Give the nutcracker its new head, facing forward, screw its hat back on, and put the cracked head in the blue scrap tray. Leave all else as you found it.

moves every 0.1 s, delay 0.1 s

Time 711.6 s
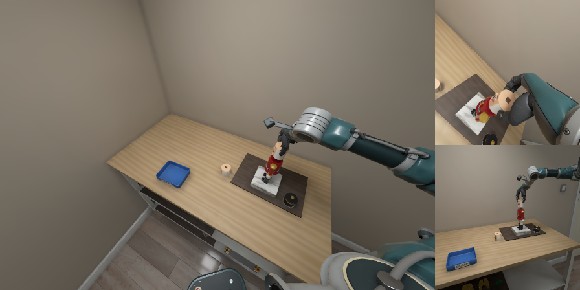C546 R562607351500600500528500596045t515516624i524575625m506576625r490543556l478542551e616558270

R499506498
R499505499
R499504499
R499504499
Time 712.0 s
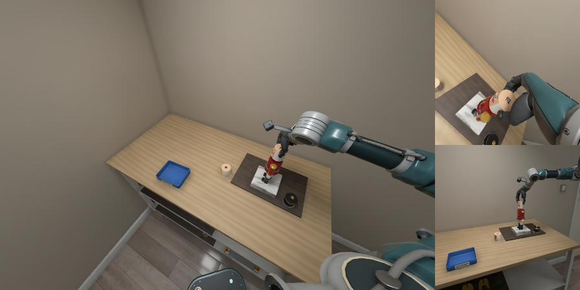C546 R562610351500600500528500596045t515516624i524575625m506576625r490543556l478542551e616558270

R499505499
R499505499
R499505498
R499505498
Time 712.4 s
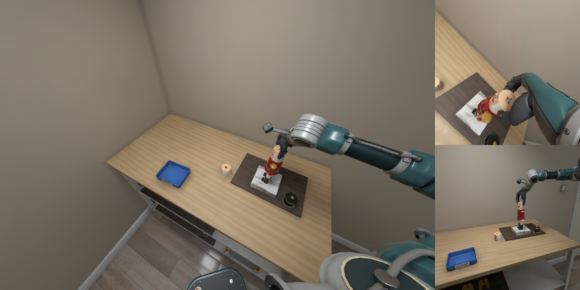C546 R562612351500600500528500596045t515516625i524575625m506576625r490543556l478542551e616559270

R499505498
R499499499500500500500
hold
hold
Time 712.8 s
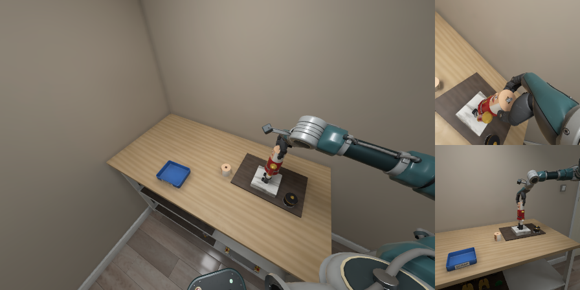C546 R562613351500600500528500596045t515516624i524575625m506576625r490543556l478542551e617559270

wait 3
R499499498t501518497i499491498m500492498
Rt500506500i500497500m500497500
R499498498t500499500i500501500m500501500
R499495499t500499500i500501500m500501500
R499484499t500499500i500502500m500502500
